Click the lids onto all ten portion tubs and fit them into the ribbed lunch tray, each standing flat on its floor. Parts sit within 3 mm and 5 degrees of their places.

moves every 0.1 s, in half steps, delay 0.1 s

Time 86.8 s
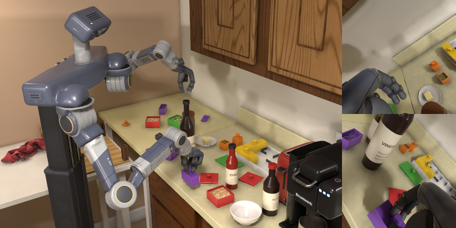C523 R514721614499600502558499581010t515534623i524560625m506559625r490543556l478542551e453697536 L514664702500600500419500441022t515472625i524434626m507435626r490460566l478461560e445638743

R495458496 L515492471500518500500
R489450491 L520488462500524500500
R473446479500504500500 L526486454500530500500
R453450466500510500500 L528486448500534500500
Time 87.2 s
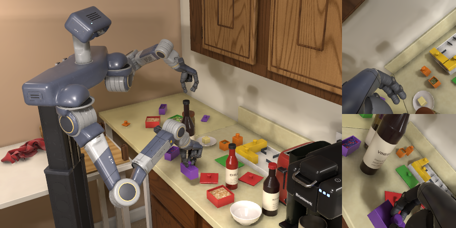C523 R512711613499600502558499581010t515534623i524560625m506559625r490543556l478542551e456695535 L519662695499600500411500455022t515472625i524434626m507435626r490460566l478461560e450638742

R444456458500512500500 L529486444500536500500e543490491
R441462456500510500500 L529486444500536500500
R445470460500510500500 L529488444498534499500
R455478467499508502500 L527490443498536499500
